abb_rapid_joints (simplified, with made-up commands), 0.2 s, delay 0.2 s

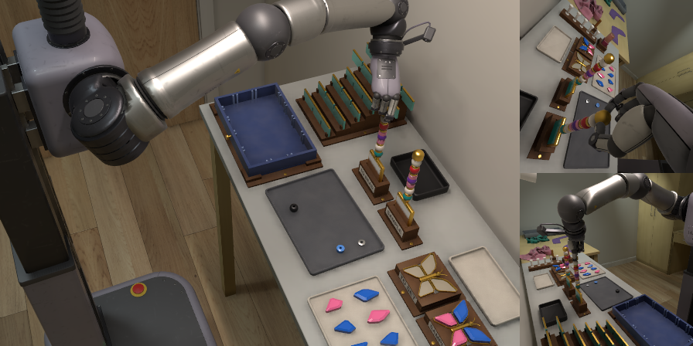R joints 114 -4 15 43 140 97 -47, 585 -166 211, 0 0 -100, -46 -89 0, 10, tips 14 24 90, 15 55 92, 6 37 53, -8 34 48. Torso joints 812. Base. Camera -2 -937 1088, 26 61 -75, 92 -39 0
MoveAbsJ [113.7,-3.6,14.9,42.8,139.7,97.2,-46.7], v10, fine, tool0;
g_MoveTo 9.8;
Set_thumb [14.2,23.5,90.4];
Set_index [14.7,54.7,91.6];
Set_middle [5.7,37.1,53.3];
Set_ring [-8.2,34.4,47.8];
Set_torso [812.3];
Set_base [0.0,0.0,0.0];

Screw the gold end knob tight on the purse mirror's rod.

MoveAbsJ [129.1,-0.9,15.3,72.9,127.1,69.4,-63.8], v800, fine, tool0;
g_MoveTo 14.6;
Set_thumb [14.3,20.6,90.4];
Set_index [13.7,58.5,91.5];
Set_middle [5.7,37.1,55.7];
Set_ring [-8.2,34.4,50.3];
Set_base [-0.1,0.0,0.0];
